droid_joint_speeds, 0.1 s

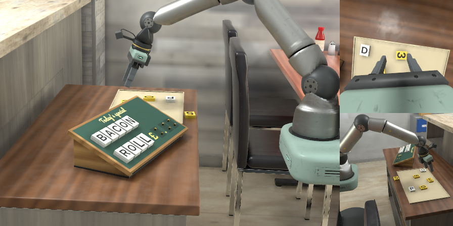R joints 45 41 35 83 -19 43 -22, 664 -218 101, 36 4 -93, 22 -98 4, 56. Torso joints 371. Camera 459 1719 590, 2 -95 -30, -100 -4 3

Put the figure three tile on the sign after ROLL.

[-0.04, 0.21, -0.16, -0.05, 0.03, -0.17, 0.24, 0.49, 0.001]
